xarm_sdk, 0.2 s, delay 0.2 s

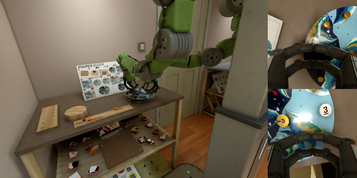R 404 39 887, 15 -3 -99, -24 -97 0, 0, tips 18 -8 130, 18 5 130, -18 6 129, -18 -6 129. L 545 105 887, 10 -28 -96, -96 -28 -2, 0, tips 18 8 130, 18 -5 130, -18 -6 126, -18 7 126. Base. Camera -230 537 1211, 81 -47 -34, -51 -86 -5
right.set_servo_cartesian([404.0, 39.3, 887.3, -179.7, -9.1, -13.8])
right.set_gripper_position(0)
right.move_thumb(18.4, -8.2, 130.2)
right.move_index(18.4, 4.9, 129.8)
right.move_middle(-18.4, 6.3, 128.8)
right.move_ring(-18.4, -6.1, 128.7)
left.set_servo_cartesian([545.3, 105.1, 887.1, -179.0, -17.1, -74.0])
left.set_gripper_position(0)
left.move_thumb(18.0, 7.8, 130.3)
left.move_index(18.4, -5.2, 129.9)
left.move_middle(-18.4, -6.3, 126.3)
left.move_ring(-18.4, 6.6, 126.3)
base.move(0.0, 0.0, 0.0)

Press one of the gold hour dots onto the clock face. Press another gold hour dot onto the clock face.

right.set_servo_cartesian([402.1, 37.4, 879.5, -180.0, -9.0, -13.8])
right.move_thumb(18.4, -6.6, 129.7)
right.move_index(18.4, 2.7, 128.4)
right.move_middle(-18.4, 5.3, 128.7)
right.move_ring(-18.4, -4.1, 128.8)
left.set_servo_cartesian([538.8, 102.9, 860.1, -180.0, -17.2, -73.8])
left.move_thumb(18.0, 6.5, 129.5)
left.move_index(18.4, -3.0, 128.4)
left.move_middle(-18.4, -4.2, 128.7)
left.move_ring(-18.4, 4.3, 128.6)
